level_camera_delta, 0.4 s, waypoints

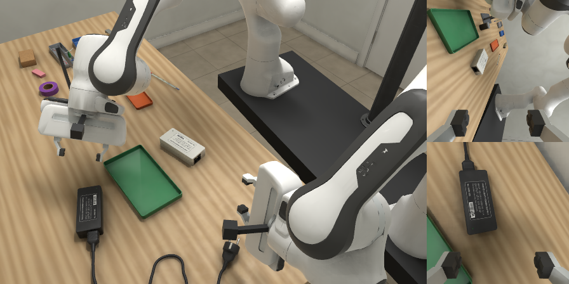R -318 671 614, -17 76 -62, -97 -24 -2, 76. L 69 605 441, -58 21 79, 10 -94 32, 60. Camera 795, 0 72 70, 100 -1 0

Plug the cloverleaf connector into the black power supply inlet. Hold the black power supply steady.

R500493502501503503500 L500500500500500500500
